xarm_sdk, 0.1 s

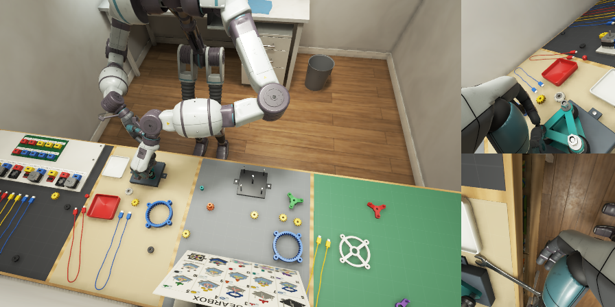R 476 -137 2, 46 89 -6, -3 -5 -100, 84, tips 21 6 153, 30 110 154, 6 110 155. L 678 -28 79, 0 -3 -100, -97 25 -1, 0, tips 24 -42 133, 28 -69 136, 9 -55 79. Base. Camera 1069 439 984, -51 -13 -85, -18 98 -4
right.set_servo_cartesian([476.2, -136.7, 1.7, -93.4, -0.1, -27.3])
right.set_gripper_position(601)
right.move_thumb(21.4, 5.7, 153.5)
right.move_index(30.1, 110.4, 154.4)
right.move_middle(5.6, 110.0, 154.8)
left.set_servo_cartesian([678.0, -27.6, 78.9, -179.7, -1.8, -104.7])
left.set_gripper_position(0)
left.move_thumb(24.0, -42.2, 133.4)
left.move_index(27.6, -69.4, 136.0)
left.move_middle(9.0, -55.3, 79.3)
base.move(0.0, 0.0, 0.0)

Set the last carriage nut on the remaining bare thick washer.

right.set_servo_cartesian([476.1, -136.8, 1.7, -93.3, -0.1, -27.3])
right.set_gripper_position(603)
right.move_thumb(21.4, 5.8, 153.5)
right.move_index(30.1, 110.5, 154.3)
right.move_middle(5.6, 110.1, 154.8)
left.set_servo_cartesian([678.0, -27.6, 80.9, -179.7, -1.7, -104.7])
left.set_gripper_position(3)
left.move_thumb(24.0, -41.2, 133.4)
left.move_index(27.6, -70.4, 136.0)
left.move_middle(8.9, -55.3, 79.2)
base.move(0.0, 0.2, 0.0)
